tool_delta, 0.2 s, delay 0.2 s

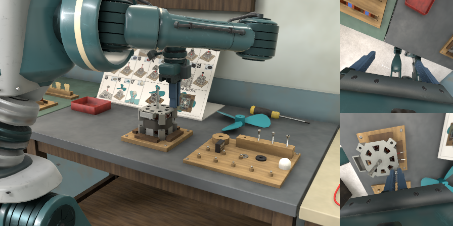R 18 328 1072, 1 100 0, 43 0 90, 7. L -416 190 1143, 0 100 0, 94 0 -35, 110. Base. Camera 435, 0 32 95, 100 -1 0

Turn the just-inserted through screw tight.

R501499500500501466515 L500500500
